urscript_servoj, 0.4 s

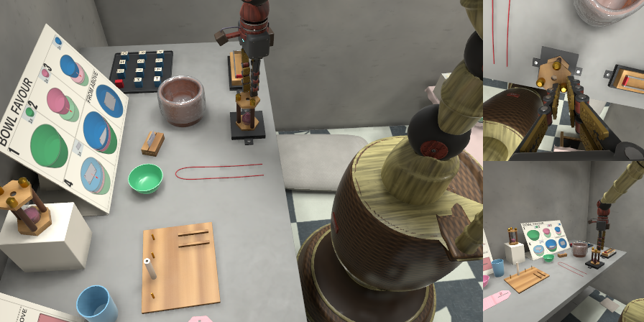R joints 31 -7 26 102 0 58 135, 431 -239 128, 0 0 -100, 24 -97 0, 13. Torso joints 28. Camera 520 569 801, -5 -64 -77, -100 8 0
servoj([0.5410, -0.1140, 0.4595, 1.7755, 0.0036, 1.0171, 2.3552])
rq_move(230)
set_torso([0.028])

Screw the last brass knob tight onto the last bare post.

servoj([0.5412, -0.1135, 0.4599, 1.7757, 0.0028, 1.0160, 2.8971])
rq_move(201)
